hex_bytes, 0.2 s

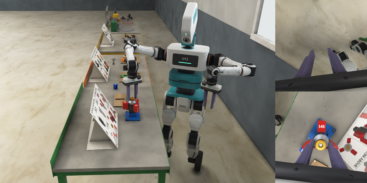R -37 832 1648, 0 100 0, -89 0 -45, 44. L 494 841 1552, 0 100 0, -76 0 65, 43. Base. Camera 989, 0 43 90, 100 0 0

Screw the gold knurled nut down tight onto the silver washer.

800800800800800800A80800800800800800800AA8800800800
